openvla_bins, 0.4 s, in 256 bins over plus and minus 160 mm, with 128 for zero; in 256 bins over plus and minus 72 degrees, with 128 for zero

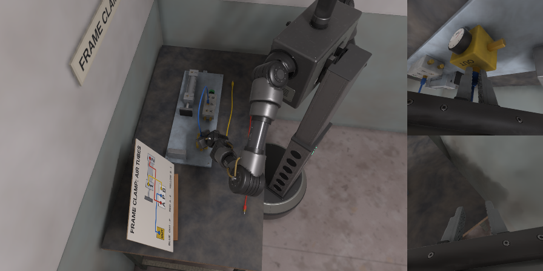R 426 -547 1812, -62 0 78, 57 -69 45, 36. L -8 11 1522, -33 -7 94, -86 43 -27, 12. Base. Camera 1389, 0 -53 -85

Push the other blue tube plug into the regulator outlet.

128 128 128 128 128 128 84 128 128 129 128 128 128 23 128 128 128
